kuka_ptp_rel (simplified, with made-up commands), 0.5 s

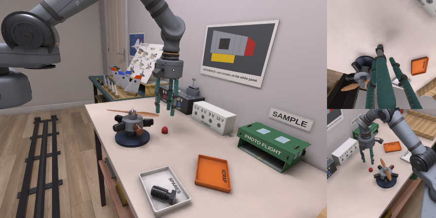R joints 41 -13 42 94 -13 52 -94, 535 -291 907, 0 1 -100, 78 -62 0, 54. Torso joints 776. Base. Camera 20 -674 1155, 74 57 -36, 63 -77 6

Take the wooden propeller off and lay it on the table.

PTP_REL {A1 -2.20, A2 3.23, A3 -17.28, A4 19.35, A5 0.76, A6 -2.89, A7 29.35}
